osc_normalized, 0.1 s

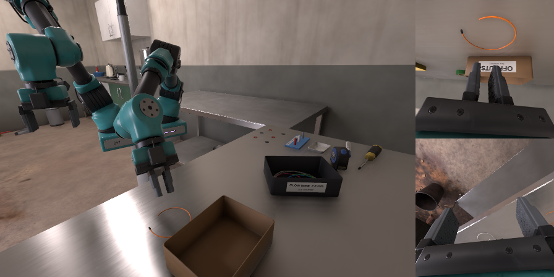R 551 -328 203, 0 0 -100, 20 98 0, 94. L 851 -117 85, 57 1 -82, 2 100 2, 16. Camera 1243 -208 363, -82 44 -37, 49 87 -4

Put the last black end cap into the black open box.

[0.000, 0.000, 0.000, 0.000, 0.000, 0.000, -1.00, -0.001, -0.056, -0.007, -0.008, -0.029, 0.011, 0.65]
